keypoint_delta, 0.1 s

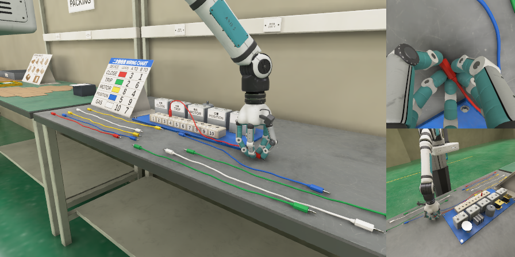R 191 285 708, 6 100 -6, -69 9 72, 25, tips 0 -31 146, 14 -5 147, 10 12 147, -9 12 147, -13 -4 147. Camera 302, 0 29 96, 100 -2 0

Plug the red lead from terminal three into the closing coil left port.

R500502499489501513511498490t500500501i496501500m496495499r502497500l504502500
